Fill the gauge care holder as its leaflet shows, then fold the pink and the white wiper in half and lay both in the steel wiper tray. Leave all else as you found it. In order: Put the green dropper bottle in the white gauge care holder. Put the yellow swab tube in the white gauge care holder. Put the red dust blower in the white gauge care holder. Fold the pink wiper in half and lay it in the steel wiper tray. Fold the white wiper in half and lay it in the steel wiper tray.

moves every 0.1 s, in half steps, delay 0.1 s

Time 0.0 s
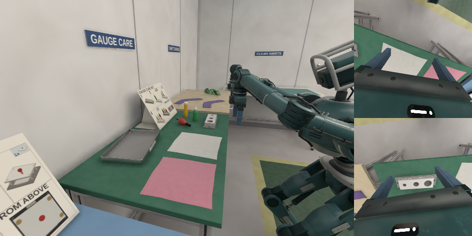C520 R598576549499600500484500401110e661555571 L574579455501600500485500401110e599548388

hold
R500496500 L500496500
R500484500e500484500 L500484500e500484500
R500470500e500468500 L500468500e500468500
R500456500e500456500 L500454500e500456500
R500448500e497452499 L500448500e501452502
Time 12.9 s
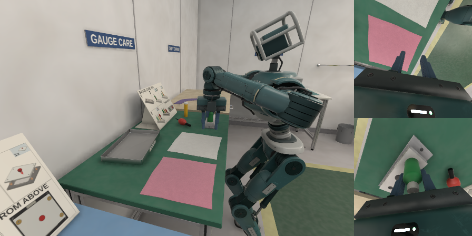C520 R556602544489598515419500441041e584537606 L532572417500600500599500485041e580536360

R500510500e497498497
R500510500
R502510499
R500508500
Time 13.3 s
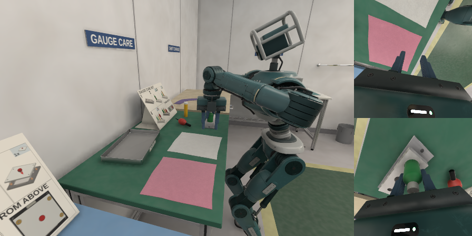C520 R556605544489598515419500441041e584537606 L532572417500600500599500485041e580535360

R500506500
R500506500
R500504500
hold
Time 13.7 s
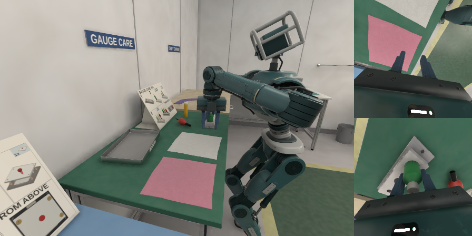C520 R556606544489598515419500441041e583538606 L532572417500600500599500485041e580535360

hold
R500500500
hold
hold
hold
R500500500500500500517
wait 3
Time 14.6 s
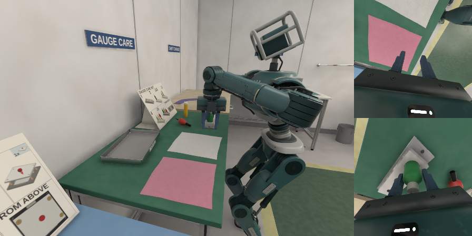C520 R556606544489598515419500441052e583538606 L532572417500600500599500485041e580535360

R500498500
R501478497
R505452494
R501424497
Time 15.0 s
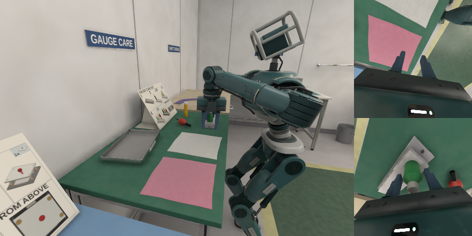C520 R556604543489598515419500441058e584537606 L532572417500600500599500485041e580535360

R494410506500502500506
R471430534500508500500
R447464565500512500500
R431486587499512498500
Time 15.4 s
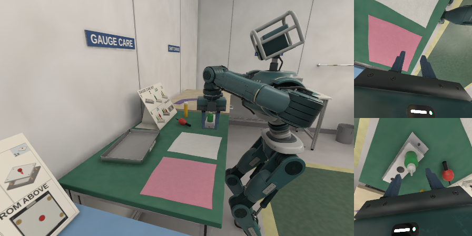C520 R555589545489598515418500443064e587531607 L532572416500600500599500485041e580535360

R428494590500512500500e533502519
R428494590500514500500e523502512
R427494588501514502500
R428496590500512500500
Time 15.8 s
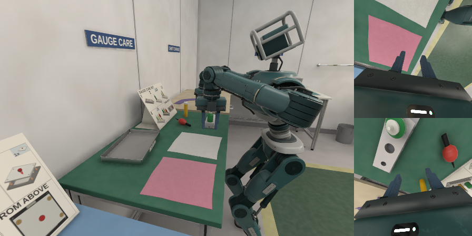C520 R540586563491598515413500451064e594532612 L532573417500600500599500485041e580535360

R426496590502512499500
R429494587503512501500
R431494582501512502500
R444496568501510502500
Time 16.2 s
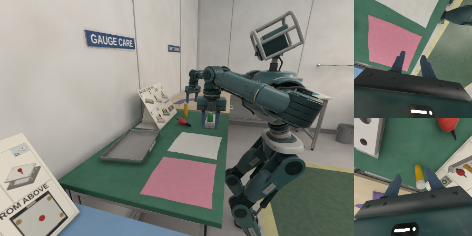C520 R525585582493599516409500459064e593533612 L532572417500600500599500485041e580535360

R456498554501508502500
R474498529
R489500512
R498500501
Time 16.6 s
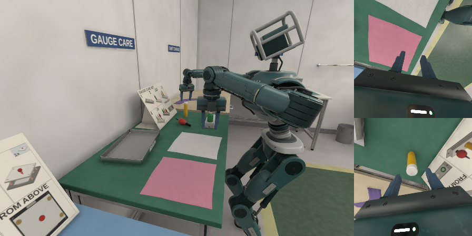C520 R516584593494599515407500464064e590533610 L532572417500600500599500485041e580535360

hold
hold
R502520499
R504542499502500499500
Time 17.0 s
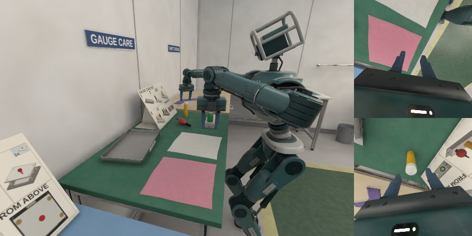C520 R516584594493598516407499464064e590533610 L532572417500600500599500485041e580535360

R503562503e501512502
R501568504
R500566506
R500558506
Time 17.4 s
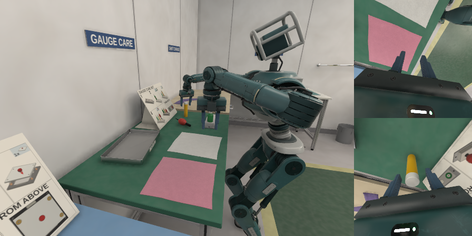C520 R516597594494598517407500464064e590536610 L532573417500600500599500485041e580535360

R498546507
R497534503
R498520501
hold
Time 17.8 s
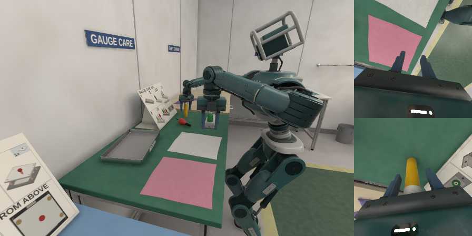C520 R516606595494598517407500464064e589540610 L532572417500600500599500485041e580535360

hold
R500498500500500500460
R500498500500500500460
R500500500500500500460
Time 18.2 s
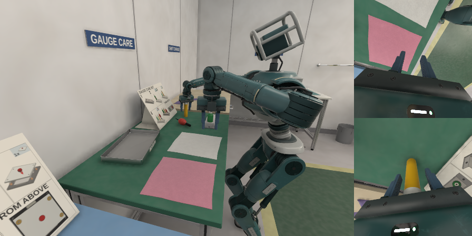C520 R516606595494598517407500464057e589540610 L532572417500600500599500485041e580535360

R500500500500500500460
R500500500500500500460
R500500500500500500466
hold
